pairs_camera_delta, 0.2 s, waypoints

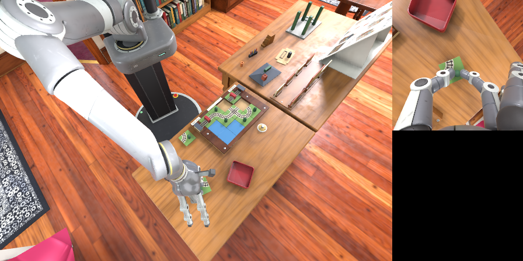R 13 216 673, 37 51 78, -4 85 -53, 9, tips 0 -18 175, 30 118 163, 0 15 177, -30 118 163. Base. Camera 753, -9 -45 -89

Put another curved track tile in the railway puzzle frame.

position x=+7 y=-34 z=-2 rotation rx=+0.1 ry=+2.5 rz=+5.5 grip=-9 thumb thumb_x=+0 thumb_y=+11 thumb_z=-5 index index_x=+0 index_y=-8 index_z=+6 middle middle_x=+0 middle_y=-16 middle_z=-7 ring ring_x=+0 ring_y=-8 ring_z=+6 | base forward=+0 left=+0 turn_left=+0.0
